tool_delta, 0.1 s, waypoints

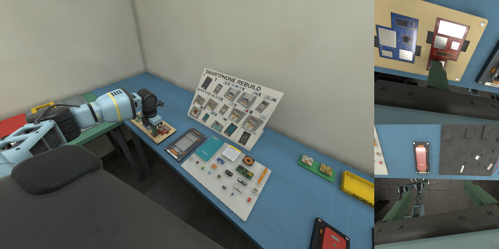R 459 239 -44, 0 100 0, 88 0 -48, 110. L -176 531 512, 0 100 0, 73 0 -68, 0. Base. Head 29 43. Camera 1380, 0 68 73, 100 0 0

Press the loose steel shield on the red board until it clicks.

R501500500500500500500 L500500508500500499501 B500500500 E499500
